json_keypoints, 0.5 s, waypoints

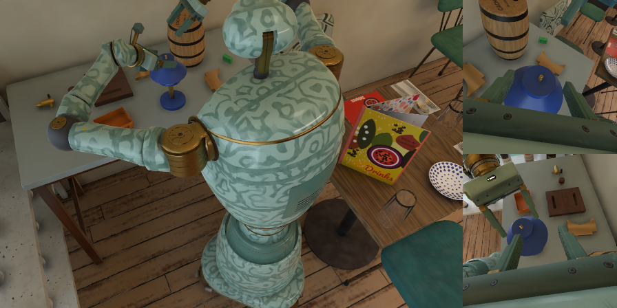R 564 -49 1108, 19 71 -68, 98 -19 8, 60. L 529 30 1034, 16 -80 -58, -98 -20 1, 82. Base. Camera -384 491 1850, 45 -38 -81, -63 -78 2
{"right": {"points": [540.5, -133.3, 1189.7, 524.5, -41.2, 1104.6, 602.6, -55.9, 1111.2]}, "left": {"points": [509.8, 125.9, 1104.5, 478.7, 20.1, 1034.8, 579.0, 40.6, 1034.1]}, "base": [0.0, 0.0, 0.000]}

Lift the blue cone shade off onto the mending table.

{"right": {"points": [540.4, -133.2, 1189.7, 524.3, -41.0, 1104.7, 602.5, -55.8, 1111.3]}, "left": {"points": [511.4, 114.3, 1096.0, 480.7, 8.8, 1025.6, 581.1, 29.3, 1025.7]}, "base": [0.1, -0.1, 0.000]}
